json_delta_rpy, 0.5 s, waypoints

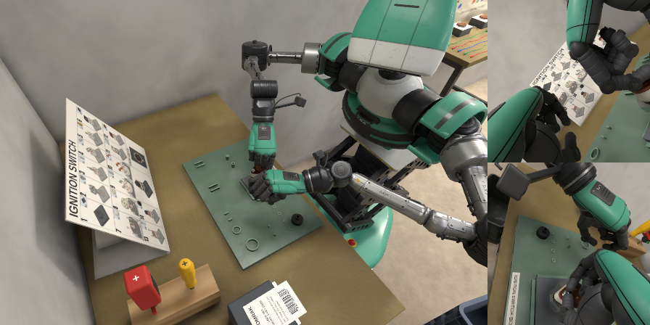R 505 -25 98, -1 -3 -100, 49 87 -3, 0, tips 17 35 106, 19 54 107, 7 44 68, -10 42 60, -22 40 55. L 599 72 109, 60 -14 -79, -63 53 -57, 3, tips 18 -34 107, 18 -60 108, 6 -43 74, -10 -40 66, -21 -39 60. Base. Camera 851 440 745, -34 -58 -74, -87 50 0

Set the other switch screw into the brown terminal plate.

{"right": {"position": {"x": -1.0, "y": 0.2, "z": -2.3}, "thumb": {"thumb_x": 0.0, "thumb_y": -1.0, "thumb_z": 0.0}, "index": {"index_x": 0.0, "index_y": 1.0, "index_z": 0.1}, "middle": {"middle_x": 0.0, "middle_y": 0.0, "middle_z": 0.1}, "little": {"little_x": 0.3, "little_y": 0.0, "little_z": 0.1}}, "left": {"position": {"x": 0.0, "y": 0.1, "z": 0.0}, "thumb": {"thumb_x": 0.0, "thumb_y": 0.3, "thumb_z": -0.4}, "index": {"index_x": -0.1, "index_y": 0.2, "index_z": 0.1}, "middle": {"middle_x": -0.4, "middle_y": -0.2, "middle_z": -0.3}, "ring": {"ring_x": -0.8, "ring_y": 0.0, "ring_z": -0.5}, "little": {"little_x": -0.2, "little_y": 0.0, "little_z": -0.8}}}
